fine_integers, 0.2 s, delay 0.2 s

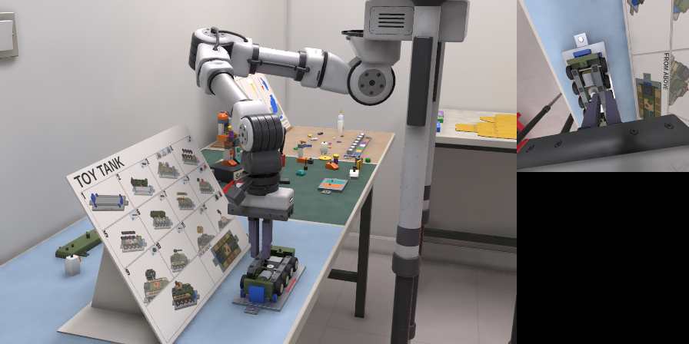R 350 411 67, 0 0 -100, 100 3 0, 10. Base. Camera 5 1373 520, 33 -90 -28, -94 -34 1
35049,41149,6715,21815,22577,-35,1015,0,0,0

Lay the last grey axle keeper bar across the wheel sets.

35126,41087,6323,21847,22588,88,748,-5,0,0
